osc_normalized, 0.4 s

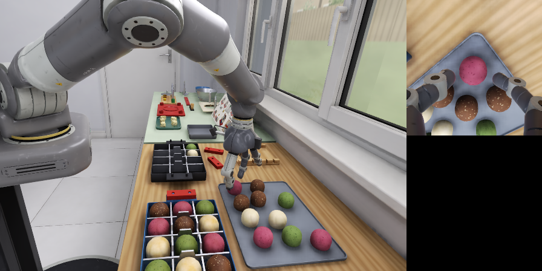R 573 -107 59, 1 1 -100, 85 53 1, 53, tips 0 -40 176, 30 124 157, 0 37 178, -30 123 159. Base. Camera 182 -659 462, 40 84 -37, 91 -42 5

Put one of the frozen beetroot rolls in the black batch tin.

[-0.001, -0.007, -0.078, 0.001, 0.007, -0.007, 0.31, 0.000, 0.017, 0.000, 0.000, 0.000, 0.000, 0.000, -0.013, 0.000, 0.000, 0.000, 0.000, 0.000, 0.000, 0.000]
